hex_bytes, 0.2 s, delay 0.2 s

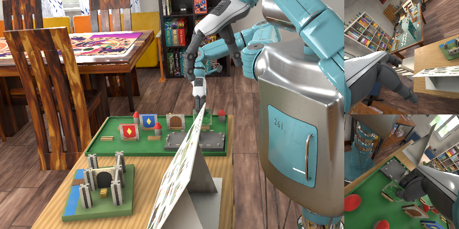R 66 655 1516, 0 100 0, -14 0 -99, 3, tips 15 38 124, 21 55 125, 4 56 125. L 67 260 828, 0 100 0, 90 0 44, 96, tips 15 12 123, 21 -106 124, 4 -106 125. Base. Camera 734, -3 40 92, 100 8 0

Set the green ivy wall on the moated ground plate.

5F78E16547CF7F57D5FFF800800800800800800800800800800800800800800800000800800800800800800800800800800800800
